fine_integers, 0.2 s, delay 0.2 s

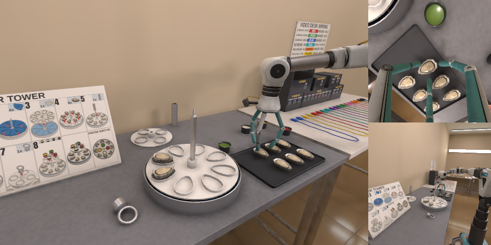R 464 -311 870, 0 0 -100, 14 -99 -1, 57, tips 0 -35 200, 30 18 199, -30 17 200. Base. Camera 185 405 1253, 65 -65 -38, -70 -71 1
46364,-31053,86980,-31293,-2155,38,5741,0,-3518,19977,3042,1781,19927,-3037,1716,19963,0,0,0

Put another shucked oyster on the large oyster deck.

46520,-31150,84399,-31402,-2164,76,5416,0,-3218,19977,2842,1681,19927,-2737,1616,19964,-5,-12,0
